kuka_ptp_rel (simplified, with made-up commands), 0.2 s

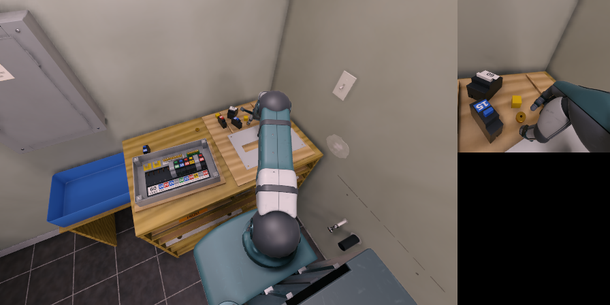R joints 29 68 72 -1 33, 708 -325 68, 28 21 -93, 58 -81 -1, 22, tips 15 21 124, 15 72 126, 6 43 74. Torso joints 748. Base. Head -24 54. Camera 7 142 870, 54 -24 -81, -41 -91 0

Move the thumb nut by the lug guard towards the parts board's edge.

PTP_REL {A1 0.56, A2 3.12, A3 -3.75, A4 0.65, A5 -0.05}
GRIP(21.4)
